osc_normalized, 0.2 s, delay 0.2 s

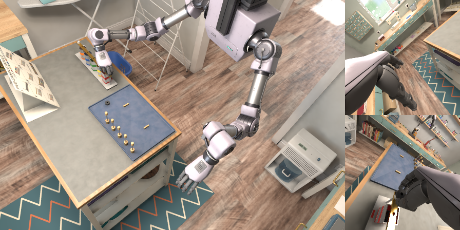R 535 -412 135, 0 0 -100, 12 99 0, 23, tips 15 28 124, 22 66 125, 5 66 125, -11 40 63, -27 38 56. L 592 425 293, 0 0 -100, -100 0 0, 96, tips 15 12 123, 26 -105 124, 5 -106 125, -16 -106 122, -40 -102 103. Base. Camera 958 645 1292, -40 -42 -82, -80 59 9

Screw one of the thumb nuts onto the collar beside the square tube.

[-0.005, 0.005, -0.001, -0.003, -0.009, -0.636, 0.84, 0.001, 0.019, 0.000, 0.000, 0.000, 0.000, 0.000, 0.000, 0.000, 0.000, 0.006, -0.018, 0.000, 0.006, -0.007, 0.000, 0.000, 0.000, 0.000, 0.000, 0.000, -1.00, 0.000, 0.000, 0.000, 0.000, 0.000, 0.000, 0.000, 0.000, 0.000, 0.000, 0.000, 0.000, 0.000, 0.000, 0.000, 0.000, 0.000, 0.000]
